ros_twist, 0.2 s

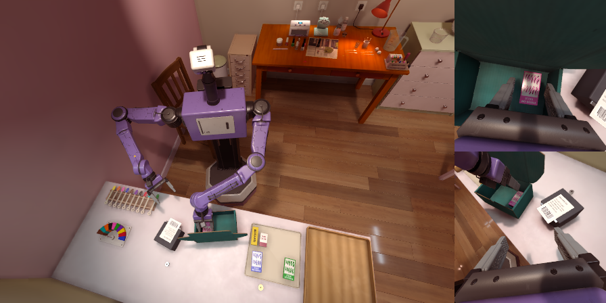R 444 -308 970, 51 43 -74, 64 -77 0, 94. L 607 -92 882, 46 1 -89, 2 -100 0, 61. Base. Camera 830 133 2028, -52 -7 -85, 2 100 -10

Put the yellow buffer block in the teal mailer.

right_twist: {linear: {x: 0.000, y: 0.000, z: 0.000}, angular: {x: 0.00, y: 0.00, z: 0.00}}
right_gripper: {position: 0.094}
left_twist: {linear: {x: -0.015, y: 0.198, z: 0.045}, angular: {x: -0.01, y: -0.01, z: -0.19}}
left_gripper: {position: 0.057}
cmd_vel: {linear: {x: 0.000, y: 0.000}, angular: {z: 0.00}}
